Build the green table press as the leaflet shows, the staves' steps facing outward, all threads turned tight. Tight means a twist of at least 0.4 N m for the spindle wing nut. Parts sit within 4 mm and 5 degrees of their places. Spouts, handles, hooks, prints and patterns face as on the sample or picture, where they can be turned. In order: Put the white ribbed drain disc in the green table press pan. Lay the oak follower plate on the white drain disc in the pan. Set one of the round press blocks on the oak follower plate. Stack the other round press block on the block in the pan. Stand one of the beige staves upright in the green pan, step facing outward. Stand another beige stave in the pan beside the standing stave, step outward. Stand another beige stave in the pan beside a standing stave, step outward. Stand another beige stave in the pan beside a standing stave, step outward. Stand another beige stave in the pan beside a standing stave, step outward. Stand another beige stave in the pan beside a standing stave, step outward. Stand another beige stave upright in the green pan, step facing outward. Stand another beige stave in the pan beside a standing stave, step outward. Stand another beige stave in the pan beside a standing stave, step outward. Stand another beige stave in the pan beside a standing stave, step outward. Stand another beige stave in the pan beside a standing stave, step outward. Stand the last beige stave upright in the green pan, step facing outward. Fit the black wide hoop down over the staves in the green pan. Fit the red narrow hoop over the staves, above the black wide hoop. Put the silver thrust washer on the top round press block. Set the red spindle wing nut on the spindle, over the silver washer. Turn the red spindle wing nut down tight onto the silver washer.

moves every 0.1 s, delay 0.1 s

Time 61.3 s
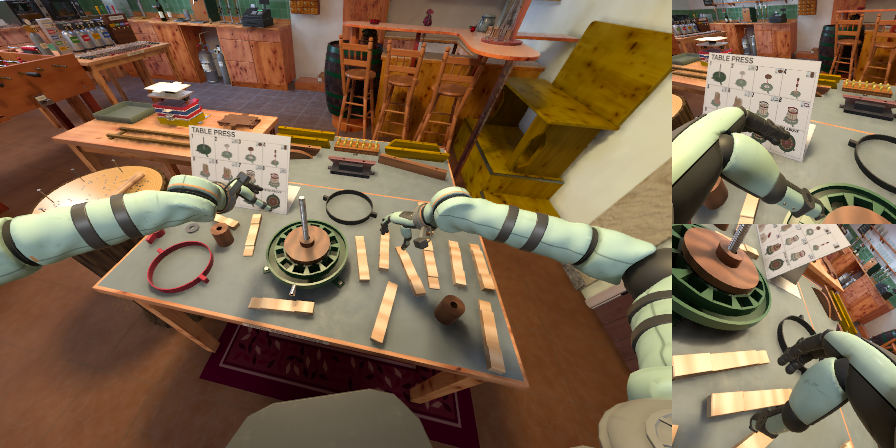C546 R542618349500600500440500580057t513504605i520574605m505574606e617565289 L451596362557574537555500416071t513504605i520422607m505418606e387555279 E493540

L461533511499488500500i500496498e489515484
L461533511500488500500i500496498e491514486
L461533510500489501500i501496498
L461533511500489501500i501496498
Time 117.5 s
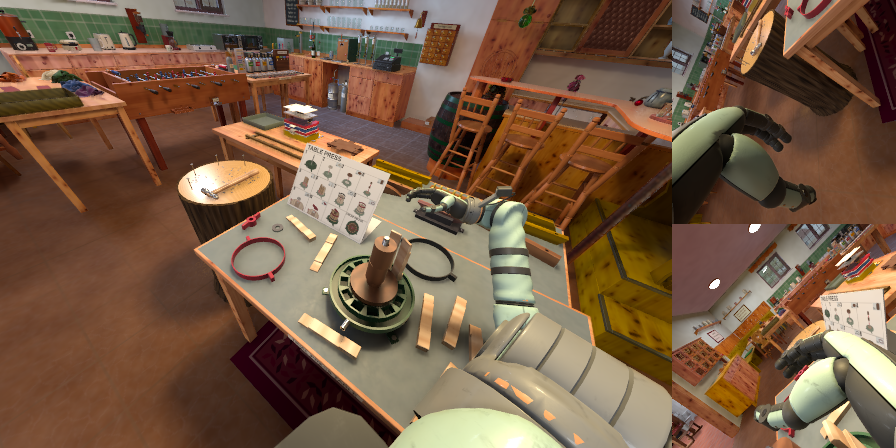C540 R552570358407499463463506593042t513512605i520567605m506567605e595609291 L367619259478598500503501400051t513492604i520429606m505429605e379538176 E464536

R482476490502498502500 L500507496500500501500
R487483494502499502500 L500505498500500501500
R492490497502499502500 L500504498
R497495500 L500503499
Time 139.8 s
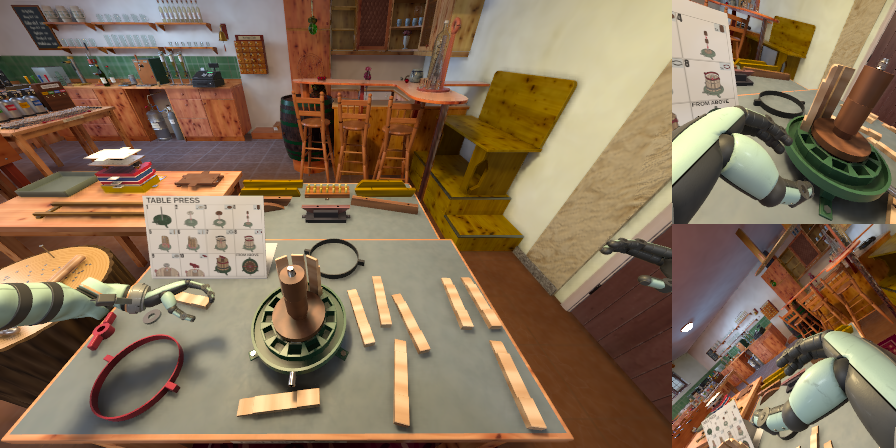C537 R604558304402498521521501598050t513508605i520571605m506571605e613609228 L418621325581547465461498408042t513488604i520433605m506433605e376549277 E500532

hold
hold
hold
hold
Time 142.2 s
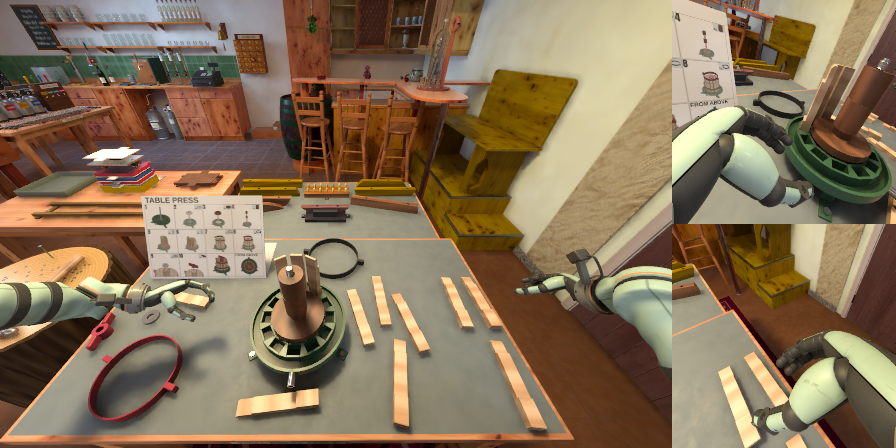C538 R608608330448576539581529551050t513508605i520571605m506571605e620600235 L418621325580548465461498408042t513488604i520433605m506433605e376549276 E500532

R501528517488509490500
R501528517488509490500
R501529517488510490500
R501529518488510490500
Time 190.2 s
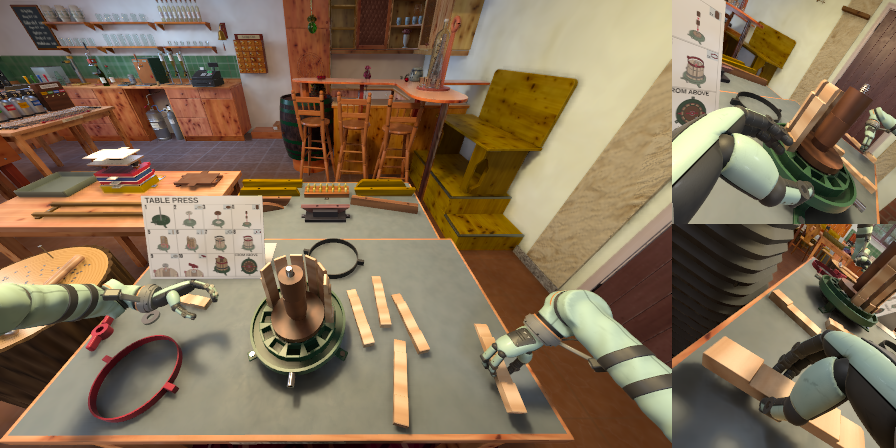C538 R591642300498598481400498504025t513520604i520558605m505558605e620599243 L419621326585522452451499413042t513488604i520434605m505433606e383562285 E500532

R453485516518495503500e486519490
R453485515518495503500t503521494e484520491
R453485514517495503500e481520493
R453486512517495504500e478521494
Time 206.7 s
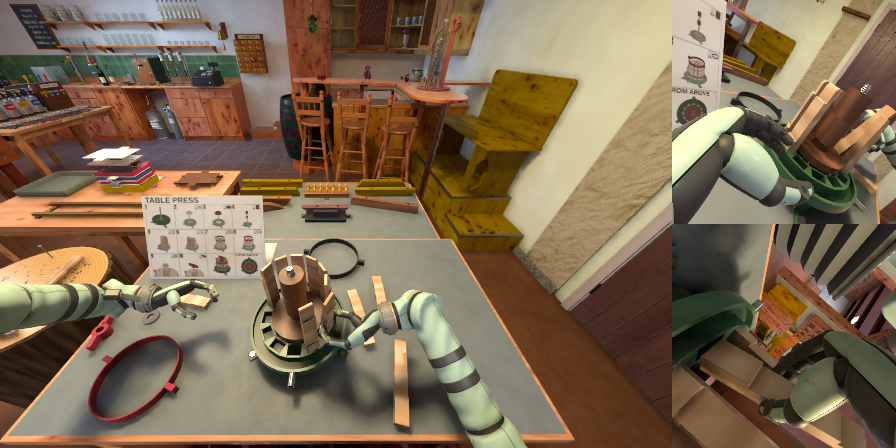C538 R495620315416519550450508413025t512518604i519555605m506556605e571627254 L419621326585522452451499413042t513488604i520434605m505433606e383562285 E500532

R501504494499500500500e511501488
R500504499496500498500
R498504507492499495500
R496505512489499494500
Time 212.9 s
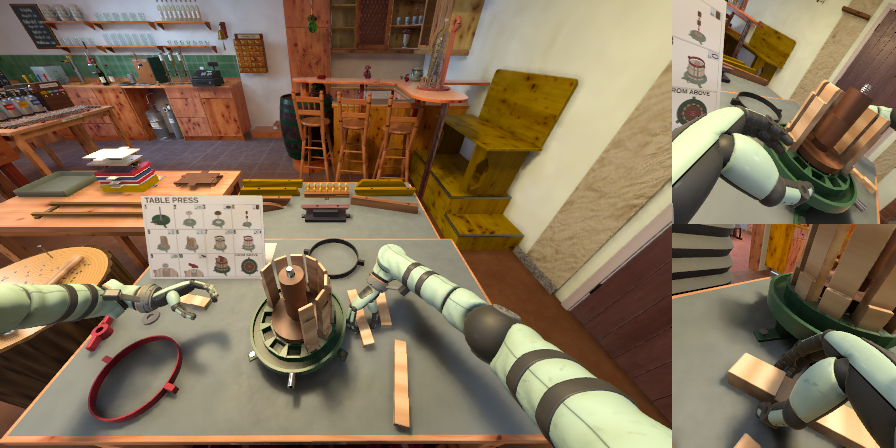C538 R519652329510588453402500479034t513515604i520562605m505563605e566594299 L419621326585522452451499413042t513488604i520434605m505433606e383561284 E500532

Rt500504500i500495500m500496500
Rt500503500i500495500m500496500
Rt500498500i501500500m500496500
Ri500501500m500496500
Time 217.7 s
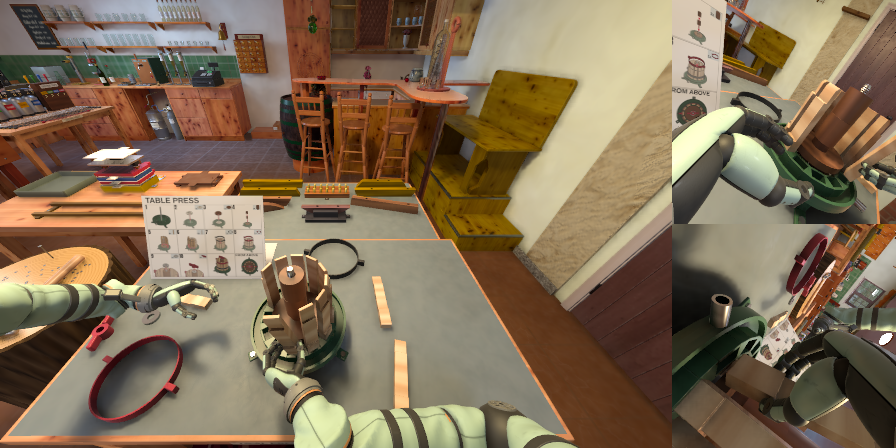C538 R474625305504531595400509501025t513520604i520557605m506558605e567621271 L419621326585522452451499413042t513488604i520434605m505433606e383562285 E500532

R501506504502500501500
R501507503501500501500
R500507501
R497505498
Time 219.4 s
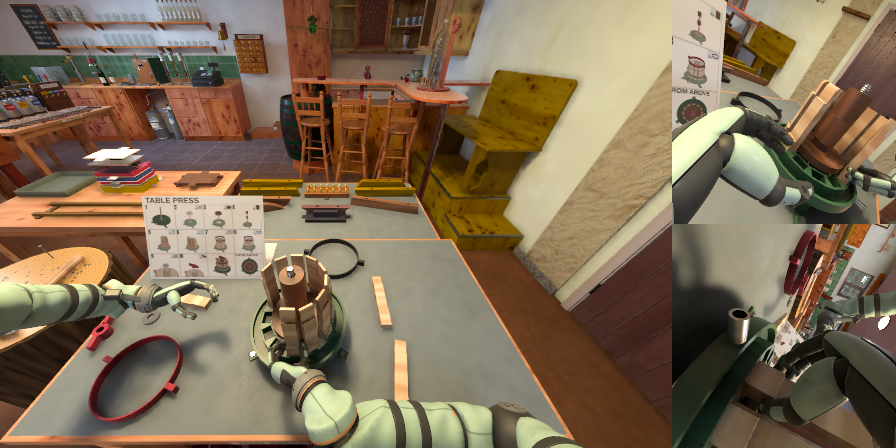C538 R475632307500545589400498501026t513519604i520557606m505558605e571620270 L419621326585522452451499413042t513488604i520434605m505433606e383562285 E500532

R501501498t500499500i500502500m500503500
R501500493t500498500i500503500m500503500
R505499486498500499500t500493500i500509500m500508500
R510497482495500498500t500491500i500511500m500510500
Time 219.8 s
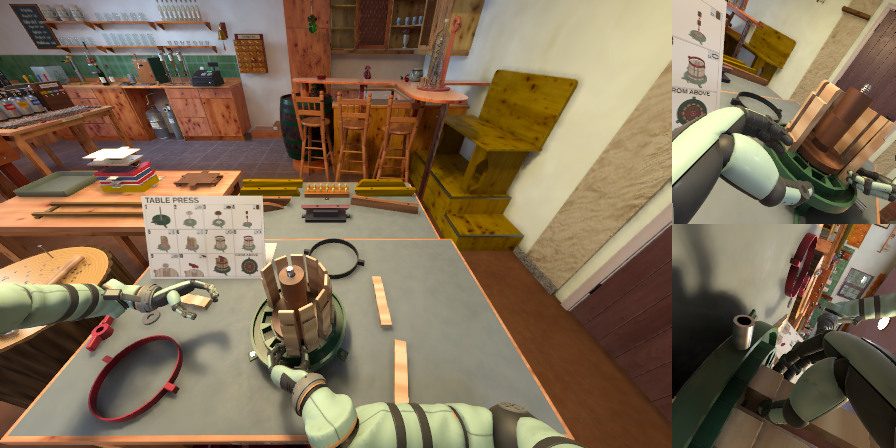C538 R475633306500545589400498501031t513517604i520560606m505560605e571621269 L419621326585522452451499413042t513488604i520434605m505433606e383562285 E500532

R518497483492499498500
R526497487489499498500m500505500
R533499496485499497500e526495495
R538500506483498497500e532488504
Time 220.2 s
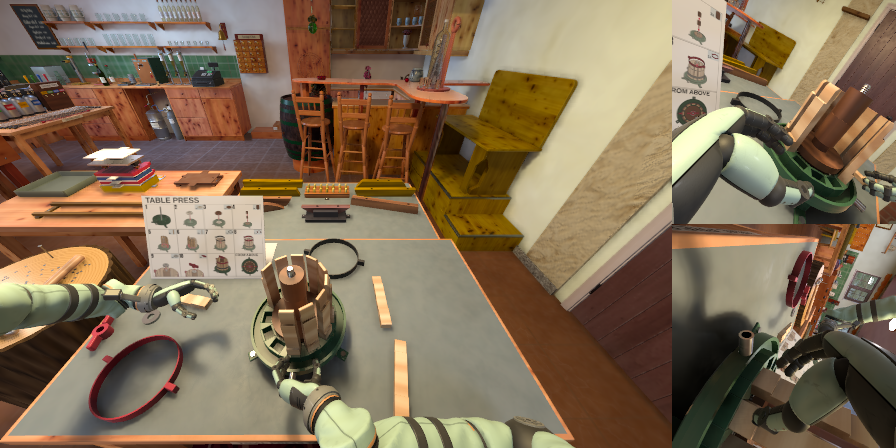C538 R482631298500555583400501500049t513508604i520570606m505570605e577622265 L419621326585522452451499413042t513488604i520434605m505433606e383562285 E500532

R540501516481498497500e536481509
R540502524481499498500e537474514
R539503530481500498500e536467517
R537505533481500498500
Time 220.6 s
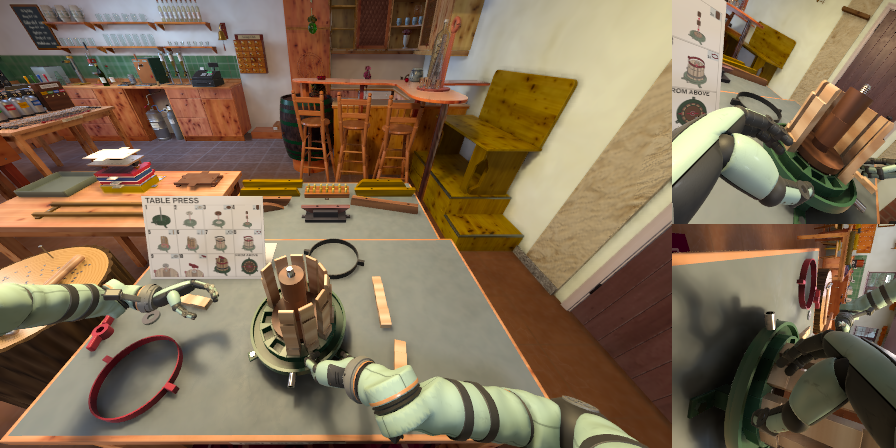C538 R499631302501576565400504496050t513508604i520571606m505571605e593611272 L419621326585522452451499413042t513488604i520434605m505433606e383562285 E500532

R535506535481500499500
R532508535481500500500
R530510536481501500500
R528511536481502500500e508477510
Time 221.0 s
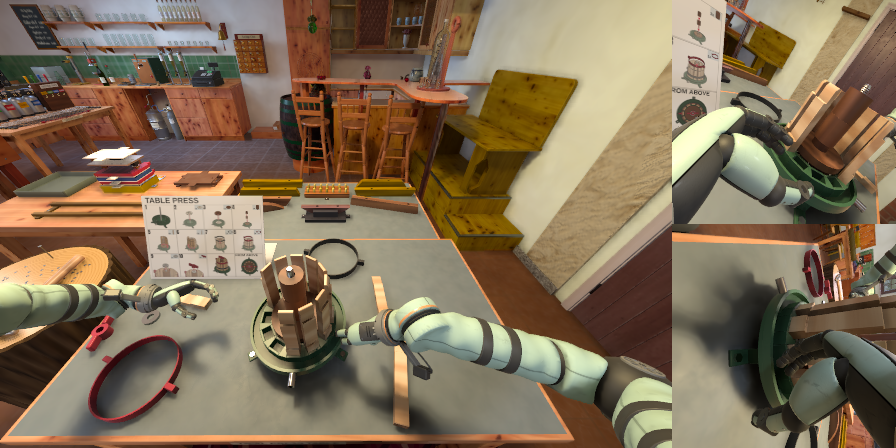C538 R514634316502591541400504495050t513508604i520571606m505571605e605594280 L419621326585522452451499413042t513488604i520434605m505433606e383562285 E500532

R525512537480501500500e501484511
R523513538481501500500e494489513
R521515540481502500500e488494515
R520515541482502500500
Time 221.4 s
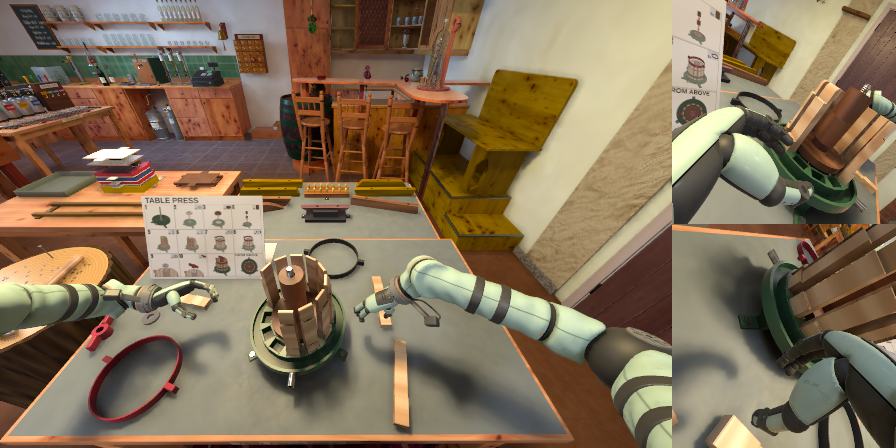C538 R526638331502599513400503495050t513508604i520571606m505571605e603587287 L419621326585522452451499413042t513488604i520434605m505433606e383562285 E500532

R517515539484502500500
R514513534487502500500
R510511526491502500500
R506508518494501500500
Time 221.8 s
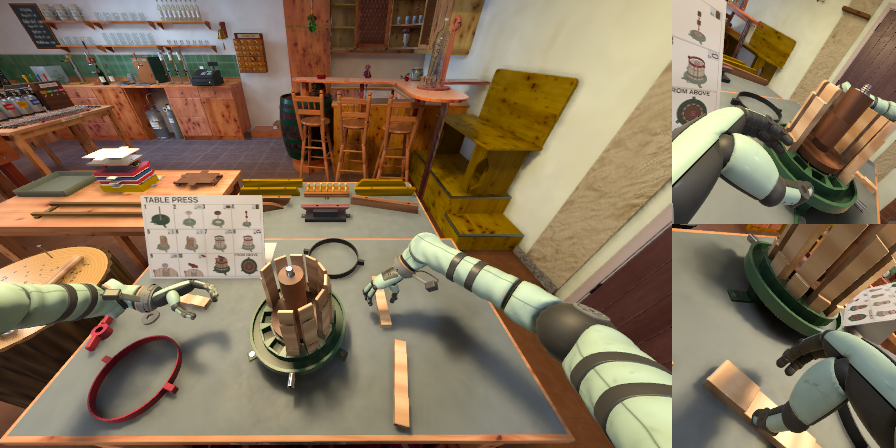C538 R533644345501599488400500497050t513508604i520571606m505571605e589586296 L419621326585522452451499413042t513488604i520434605m505433606e383561284 E500532

R504505511
hold
hold
hold
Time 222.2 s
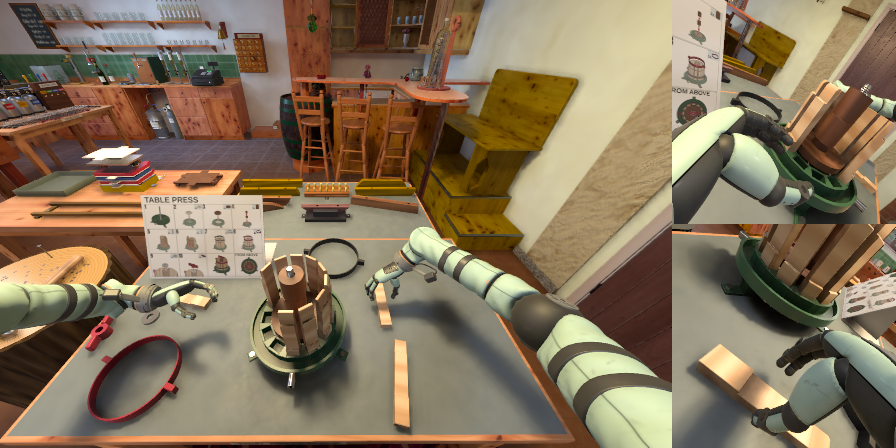C538 R534645349500598482400500498050t513508604i520571606m505571605e583586299 L419621326585522452451499413042t513488604i520434605m505433606e383561284 E500532

R502511504t499506500i500496499m500495500
R502519504499501500500
R501521504i500495500m500495500
R501519505t500505500i500495500m500495500
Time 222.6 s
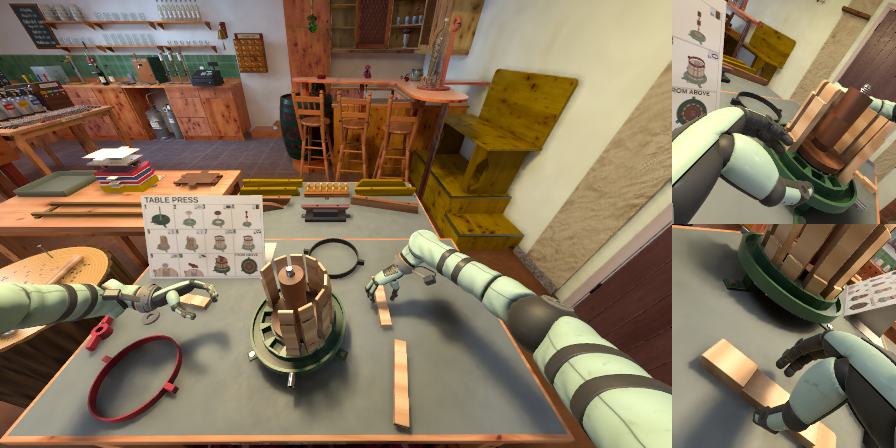C538 R535648349500598482400500498044t513511604i520568605m505568605e581588299 L419621326585522452451499413042t513488604i520434605m505433606e383561284 E500532

R501513505m500495500
Rt500504500i500495500m500495500
Rt500503500i500496500m500495500
R502505505t500504500i500496500m500495500
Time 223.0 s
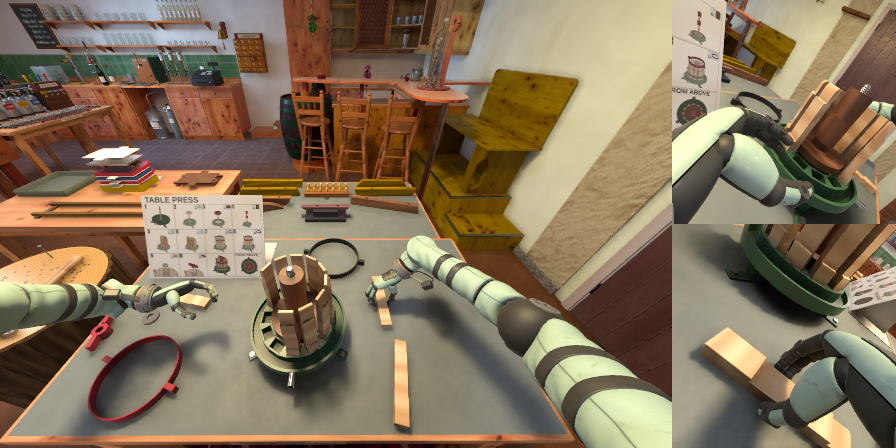C538 R535653349500598482400500498034t513516604i520563605m505563605e579589299 L419621326585522452451499413042t513488604i520434605m505433606e383561284 E500532

Ri500496500m500495500
Rt500504500i500496500
Rt500499500i500498500m500496500
Rt500504500m500499500
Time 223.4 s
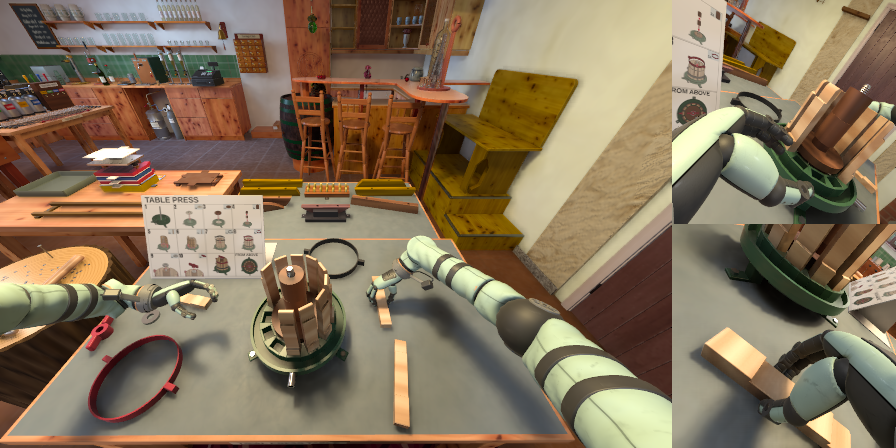C538 R535653349500598482400500498028t513518604i520559605m505559605e578589299 L419621326585522452451499413042t513488604i520434605m505433606e383561284 E500532

Rt501512498i500495499m500495499
Rt502521494i499492498m499492497
Rt502521494i499490498m499490497
Rt502521493i499488497m499488496
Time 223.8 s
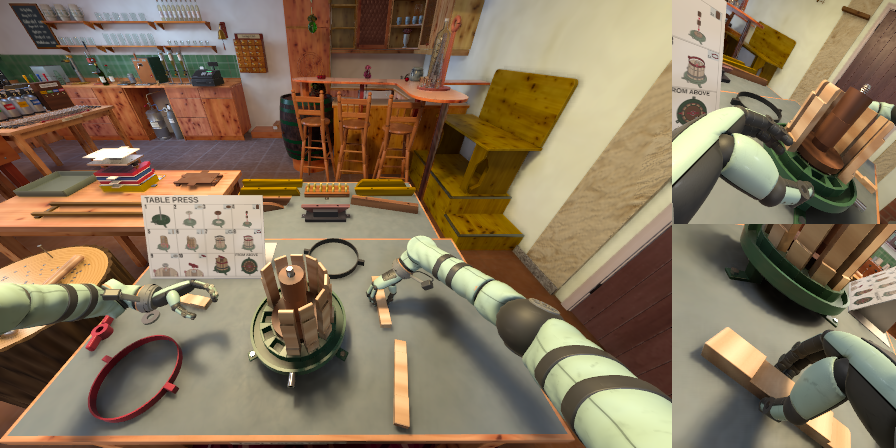C538 R535653349500598482400500498025t513521604i520558605m506559605e578589299 L419621326585522452451499413042t513488604i520434605m505433606e383561284 E500532

Rt502520494
hold
Rm500489497
R502505504
hold
R502505504500500499500
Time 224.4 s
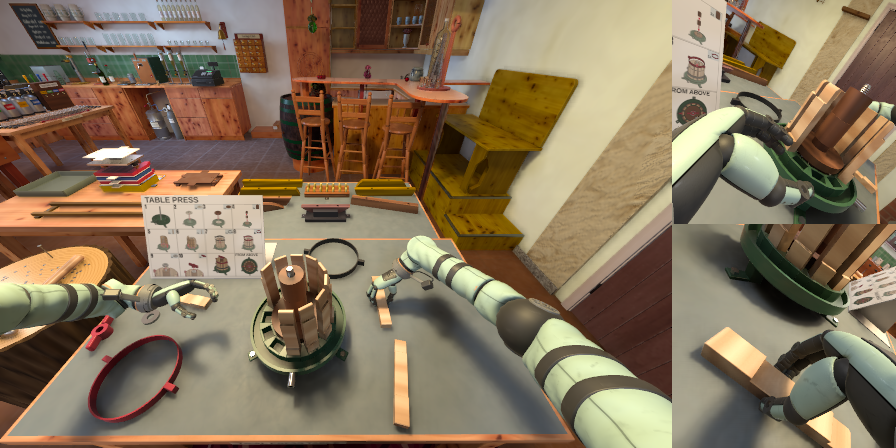C538 R535653349500598482400500499024t513520604i520558605m506558605e578589299 L419621326585522452451499413042t513488604i520434605m505433606e383561284 E500532

R502502505
R501499505
R500492503t502518495i498491497m499491497
R498484501502500499500t501515496i498492498m499492497
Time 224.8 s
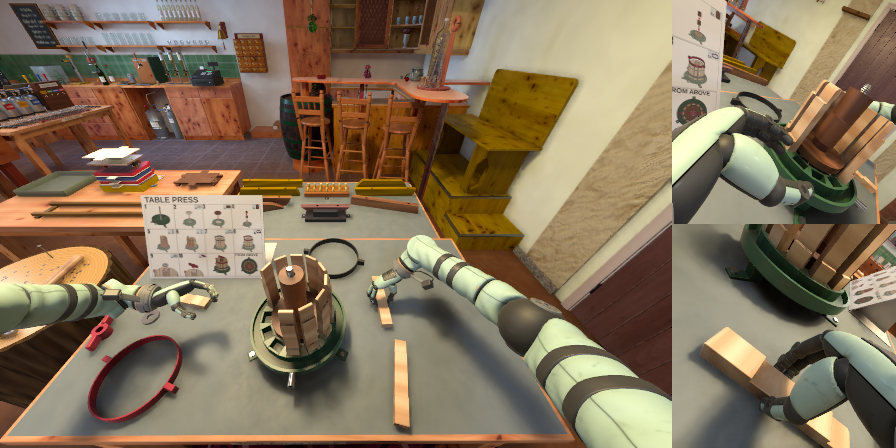C538 R535652349501598482400501498025t513520604i520558605m506558605e579589299 L419621326585522452451499413042t513488604i520434605m505433606e383561284 E500532

R494476498505500499500
R491469495508500499500t501517495i499491498
R487463491511499498500t502519494i499490497m499491496e538479490
R483459488514499497500t502521493i499489497m499490496e535474491
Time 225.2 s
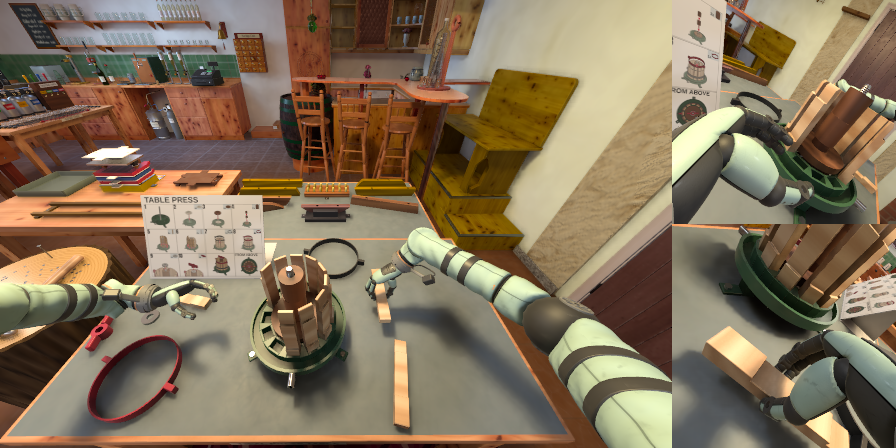C538 R532641348503599490400503499025t513520604i519558605m505558605e589585297 L419621326585522452451499413042t513488604i520434605m505433606e383561284 E500532

R482457486516499497500
R481457484516499497500
R480457481516500497500
R480458479517500498500
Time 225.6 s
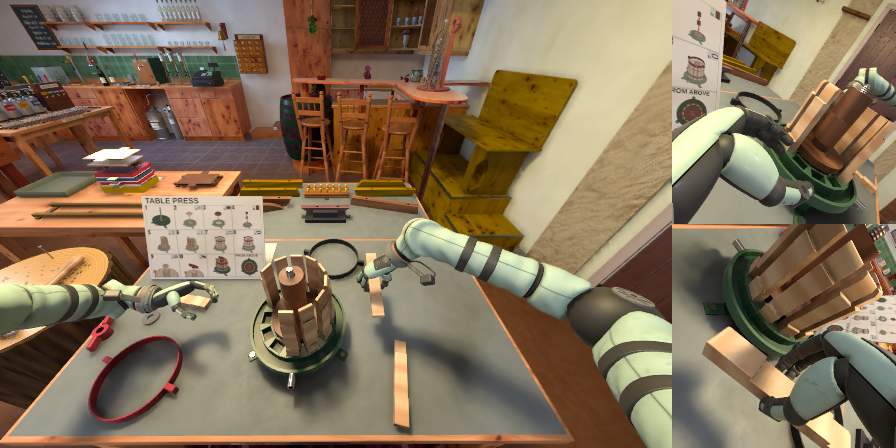C538 R524622342509599514400509499024t513520604i519558605m505558605e599575296 L419621326585522452451499413042t513488604i520434605m505433606e383562285 E500532

R481460477517499498500
R482463476516499497500
R484468478514500498500
R487474481512500499500
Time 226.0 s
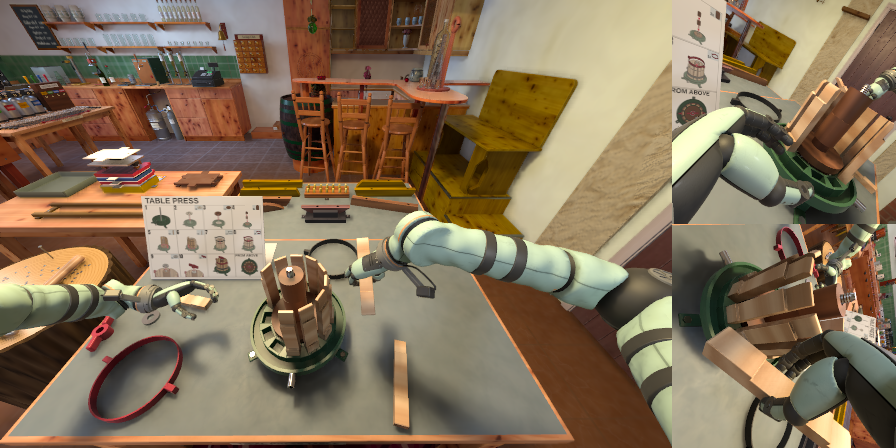C538 R516603332513591540401513502024t513520604i519558605m505558605e601565297 L419621326585522452451499413042t513488604i520434605m505433606e383562285 E500532

R491482486508500499500
R495490492505500499500
R498496498
R500500501
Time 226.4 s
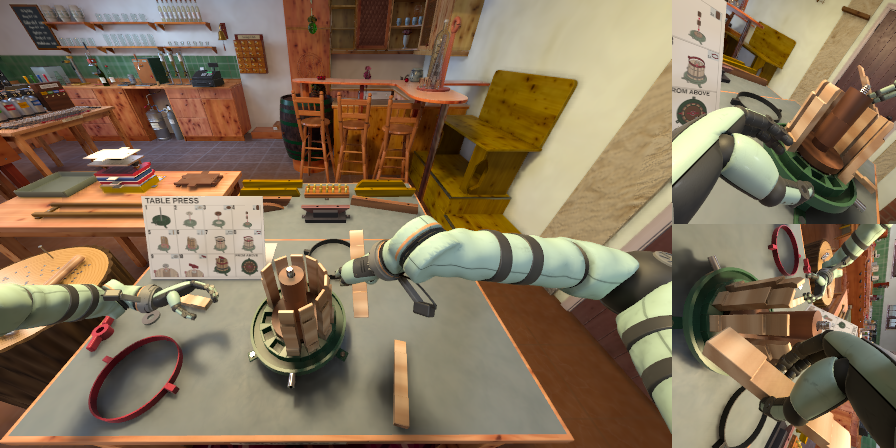C538 R511594325515584552401515505024t513520604i519558605m505558605e600560299 L419621326585522452451499413042t513488604i520434605m505433606e383562285 E500532

hold
hold
hold
B496506494
B490517484
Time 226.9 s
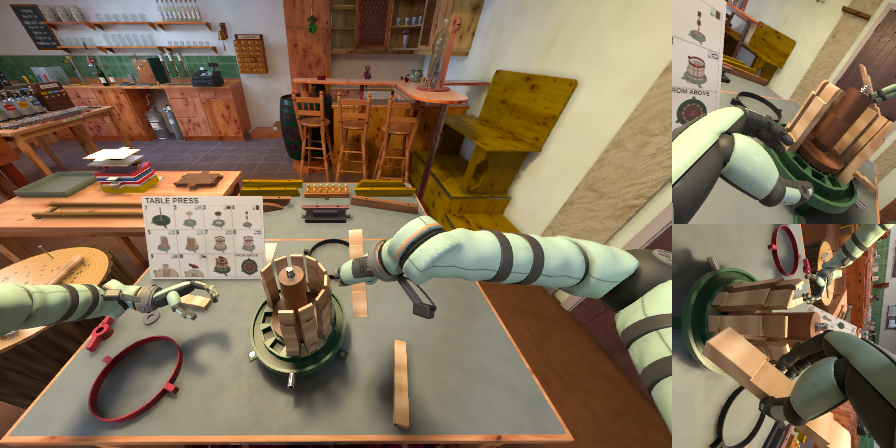C538 R511593325515584553401515504024t513520604i519558605m505558605e599560299 L419621326585522452451499413042t513488604i520434605m505433606e383562284 E500532

Rt501521494i499489497m500490497 B483529473
B478539464
B474546457
B471551453
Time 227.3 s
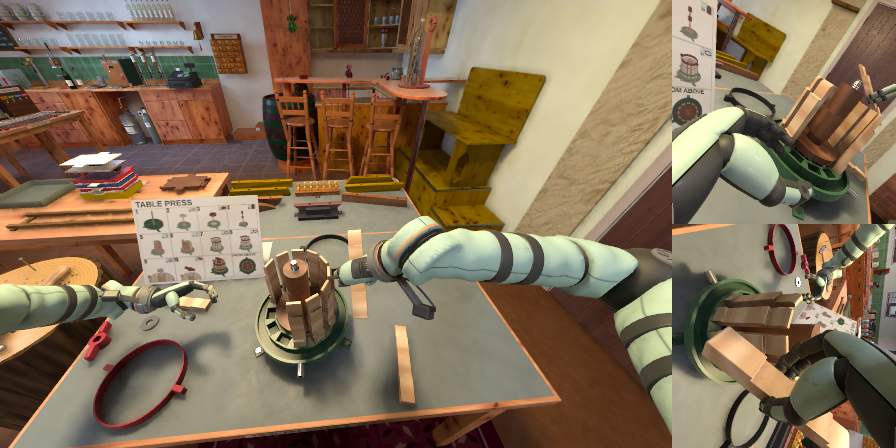C538 R510593324515584553401515504025t513520604i520558605m505558605e599560302 L418621326585522452451499413042t513488604i520434605m505433606e383562283 E500532

B471552452
B473550453
B475545458
B478538465
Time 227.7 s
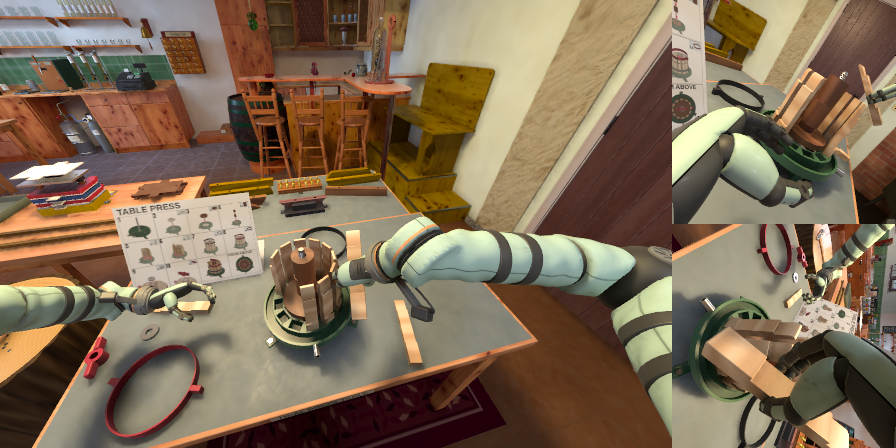C538 R509593322515584552401514504025t513520604i520558605m505558605e596559300 L417621324585522452451498413042t513488604i520434605m505433606e381561280 E500532

B483529473
B489517483
hold
hold
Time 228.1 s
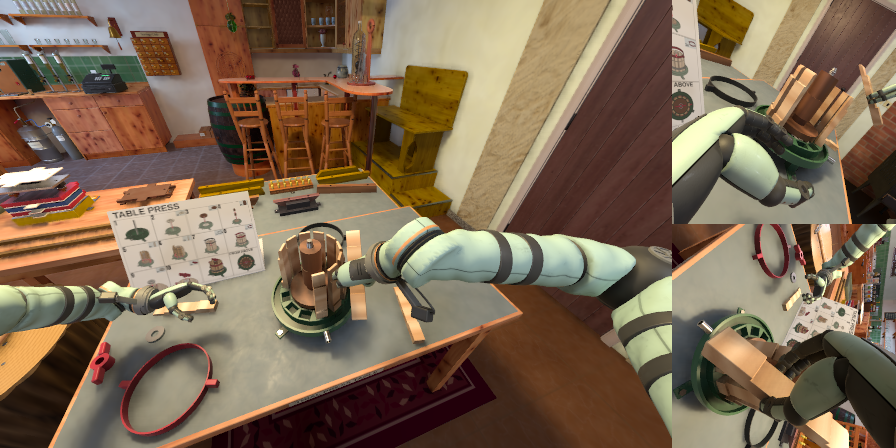C538 R510593323515584553401515504025t513520604i520558605m505558605e598559299 L418621325585522452451499413042t513488604i520434605m505433606e382561282 E500532

hold
hold
hold
hold
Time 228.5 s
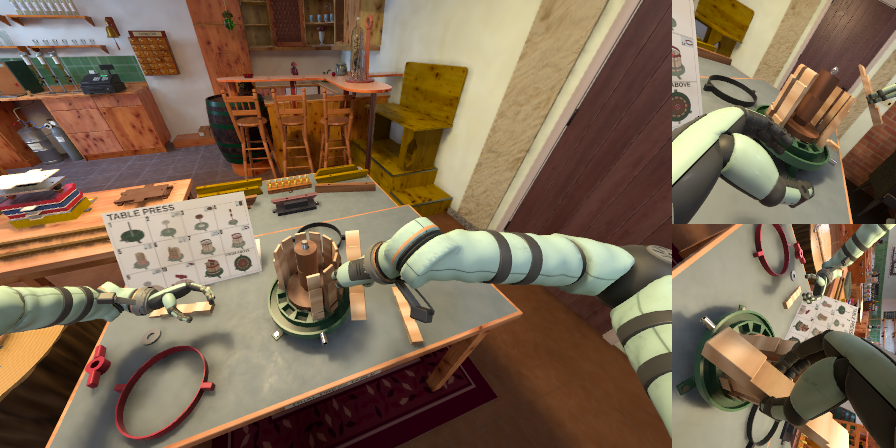C538 R508593322515584552401515504025t513520604i520558605m505558605e594559297 L416621323585522452451498413042t513488604i520434605m505433606e379561280 E500532

hold
hold
hold
hold
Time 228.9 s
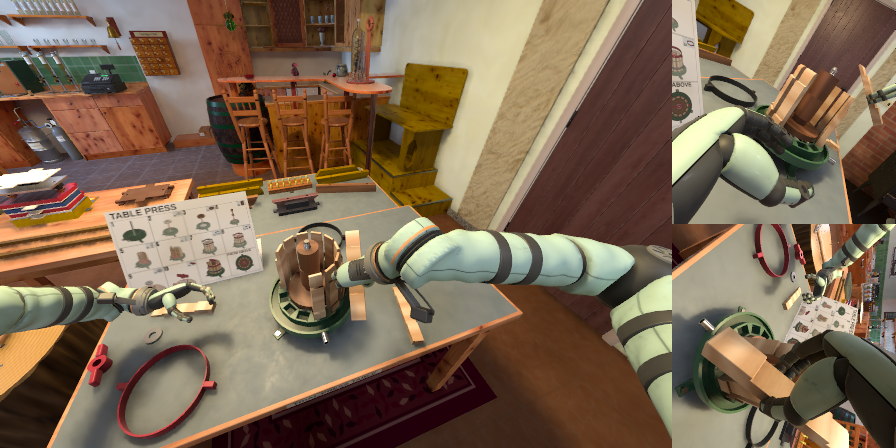C538 R509593322515584553401515504025t513520604i520558605m505558605e595559297 L417621324585522452451498413042t513488604i520434605m505433606e379561281 E500532

R493501500502500499500
R486502499504500499500
R480503498507500499500
R476505497510500498500
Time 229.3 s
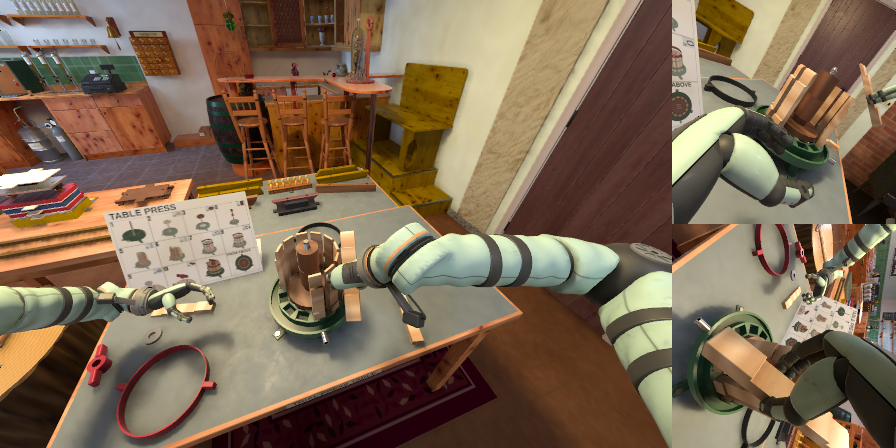C538 R505594322516581556401516505025t513520604i520558605m505558605e592559299 L417621323585522452451499413042t513488604i520434605m505433606e379561281 E500532

R473507496514500498500
R470509495516500498500
R472511494517501498500
R476512494517501498500
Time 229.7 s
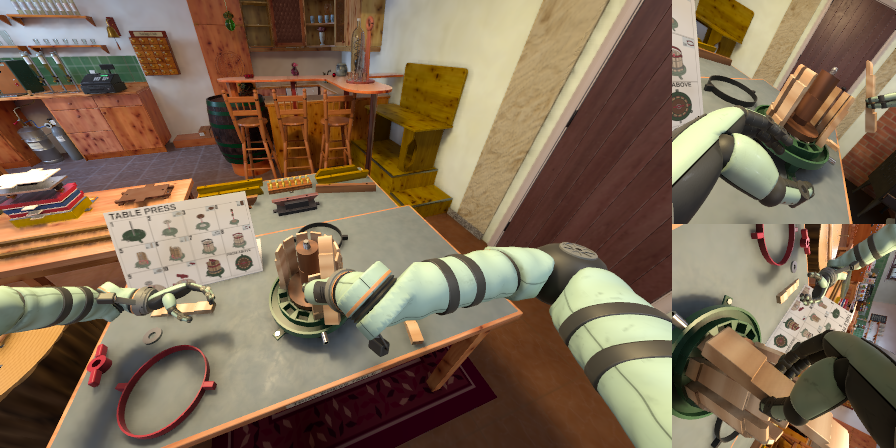C538 R493596320519566572402517509025t512520604i520558605m505558605e579564304 L417621323585522452451498413042t513488604i520434605m505433606e379561281 E500532

R480514494517500498500
R482515495518500498500t501519494i499490497
R483516496517500499500t501521493i499489497
R483517497517500499500t501519494i499490497
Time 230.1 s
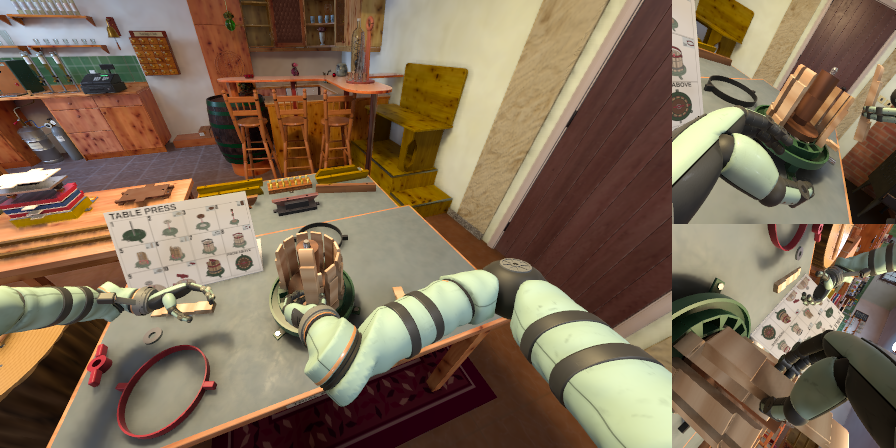C538 R485602318521544587403517515025t512520604i520558605m505558605e566574305 L417621323585522452451498413042t513488604i520434605m505433606e379561281 E500532

R483518499517500499500t500515496i499492498m500493497
R484518500517500499500t501517495i499491498m500492497
R485518502517500499500t501516496i499492498e484512495
R486518504516499499500t501518495i499491498m500491497
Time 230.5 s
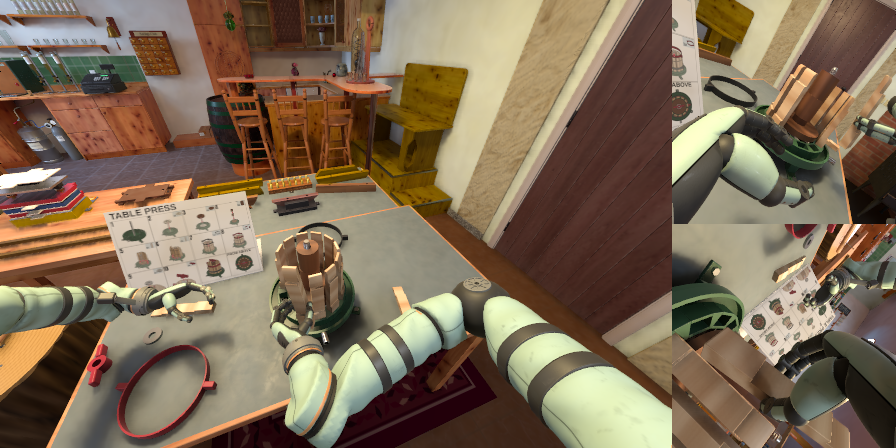C538 R478609317522519596403514520025t512520604i520558605m506558605e556583302 L417621323585522452451498413042t513488604i520434605m505433606e380561281 E500532

R488517507513499500500t501520494i499489497m500490496
R491515510510500500500t502521493
R495513512507500500500
R498510512504499500500
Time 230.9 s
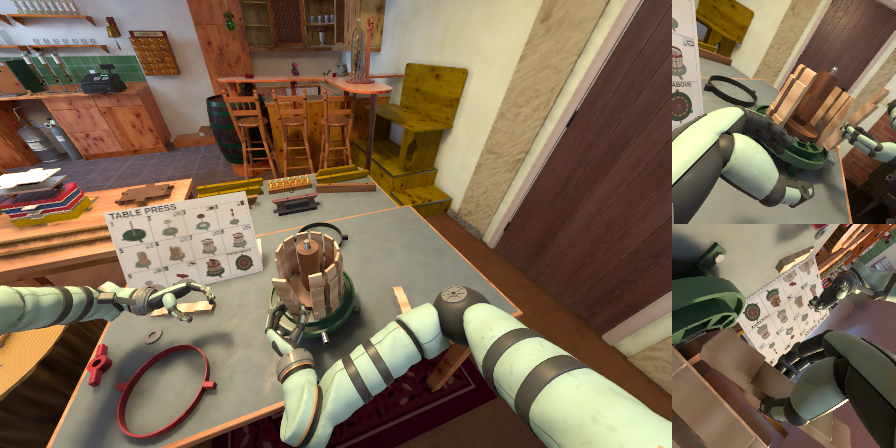C538 R474615320522500598403510522024t512520604i520557605m506558605e549586300 L417621324585522452451498413042t513488604i520434605m505433606e380561281 E500532

R499506509t502518495i498491497m499491497
R500504507t501516496i498492498m499492498
Rt501515497m499493498
hold
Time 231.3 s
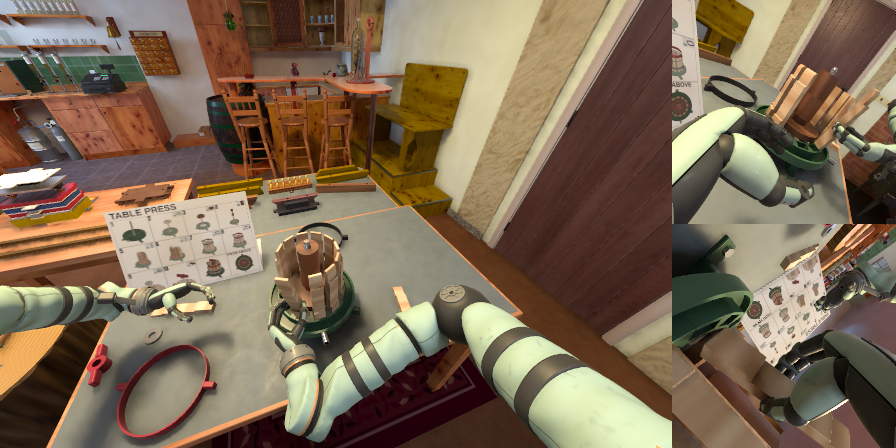C538 R474617324521498598403509521025t512520604i519558605m506558605e549585301 L417621323585522452451498413042t513488604i520434605m505433606e380561281 E500532

Rt502515496
hold
hold
hold
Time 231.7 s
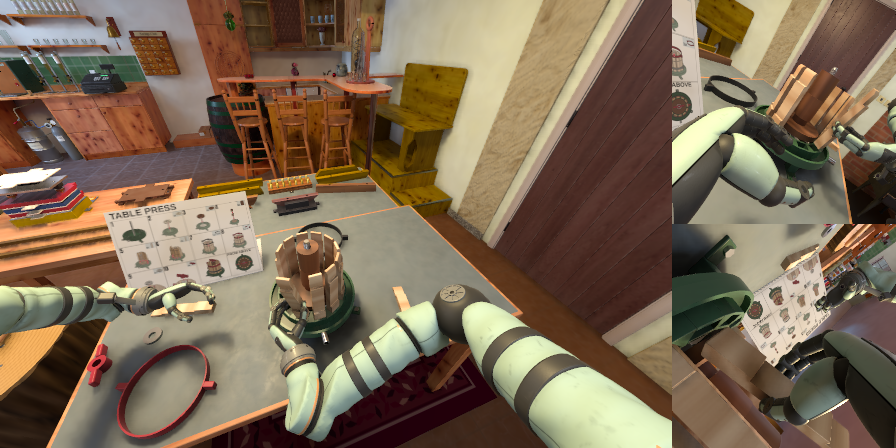C538 R474617324521498598403509521025t513520604i519558605m506558605e549585301 L417621323585522452451498413042t513488604i520434605m505433606e380561281 E500532

R498501501
R497500501
R497500501
hold
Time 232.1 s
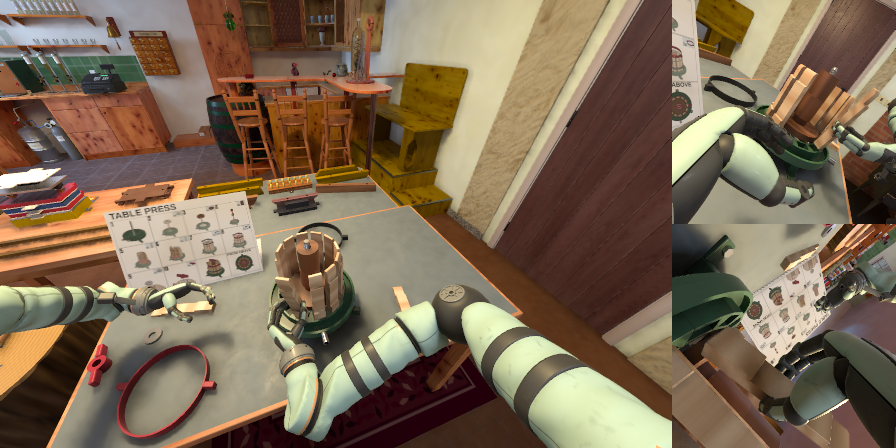C538 R474617324521498598403509521025t513520604i519558605m506558605e548585301 L417621323585522452451498413042t513488604i520434605m505433606e380561281 E500532

hold
R499503502
R500504504499500499500
R501504505
R501505505499500500500
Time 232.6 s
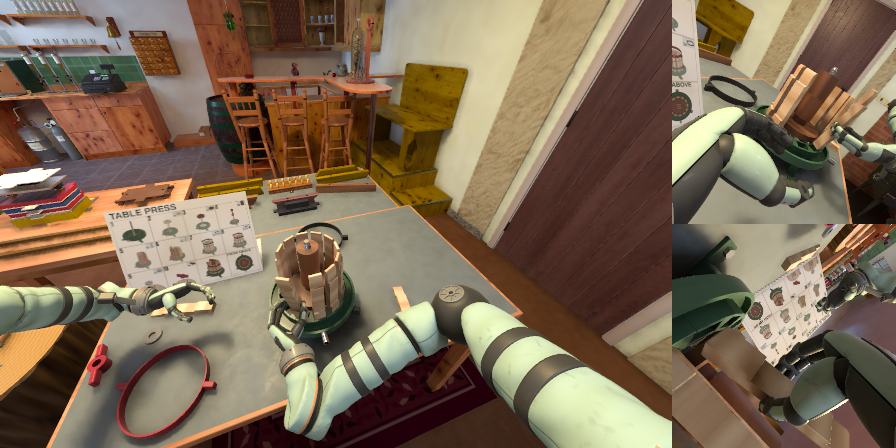C538 R474618324521498598403510521025t513520604i519558605m506558605e548585301 L417621323585522452451498413042t513488604i520434605m505433606e380561281 E500532

R500506504
R499506502
R495504499t501517495m499491497e499501499
R492503499499500500500t501519494i499490497
